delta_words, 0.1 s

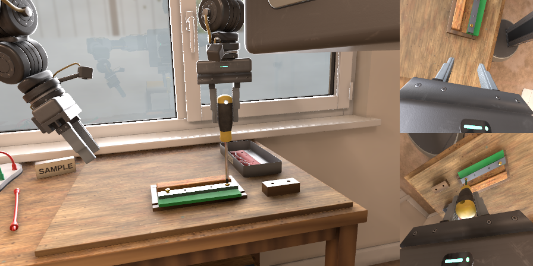R 49 111 618, 0 100 0, -100 0 2, 33. L -229 158 558, 47 88 10, 21 0 -98, 56. Camera 1048, -1 23 97, 100 5 0

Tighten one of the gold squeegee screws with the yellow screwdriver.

R right 2 down 4 cw 22 close 32 L right 0 tipaway 0
